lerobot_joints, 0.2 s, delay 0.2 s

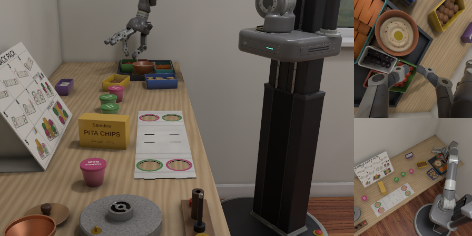R joints 73 61 -12 64 19 73 -119, 305 -670 105, 39 7 -92, 92 -3 39, 16, tips 0 -21 175, 30 125 157, 0 19 178, -30 125 157. Torso joints 885. Base. Camera 1252 1099 521, -53 -77 -35, -83 56 2
{"j1.pos": 72.5, "j2.pos": 61.0, "j3.pos": -11.9, "j4.pos": 63.7, "j5.pos": 18.9, "j6.pos": 72.8, "j7.pos": -118.7, "grip.pos": 10, "thumb_x.pos": 0.0, "thumb_y.pos": -20.6, "thumb_z.pos": 175.4, "index_x.pos": 30.3, "index_y.pos": 125.0, "index_z.pos": 156.6, "middle_x.pos": 0.0, "middle_y.pos": 18.6, "middle_z.pos": 178.0, "ring_x.pos": -30.3, "ring_y.pos": 124.5, "ring_z.pos": 156.9, "t1.pos": 884.9, "forward.pos": 0.0, "left.pos": 0.0, "turn_left.pos": 0.0}

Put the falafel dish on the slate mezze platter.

{"j1.pos": 70.7, "j2.pos": 61.6, "j3.pos": -7.9, "j4.pos": 63.4, "j5.pos": 16.7, "j6.pos": 76.4, "j7.pos": -131.8, "grip.pos": 10, "thumb_x.pos": 0.0, "thumb_y.pos": -20.1, "thumb_z.pos": 175.5, "index_x.pos": 30.3, "index_y.pos": 124.9, "index_z.pos": 156.7, "middle_x.pos": 0.0, "middle_y.pos": 18.3, "middle_z.pos": 177.7, "ring_x.pos": -30.3, "ring_y.pos": 124.2, "ring_z.pos": 157.2, "t1.pos": 885.6, "forward.pos": 0.0, "left.pos": 0.0, "turn_left.pos": 0.0}
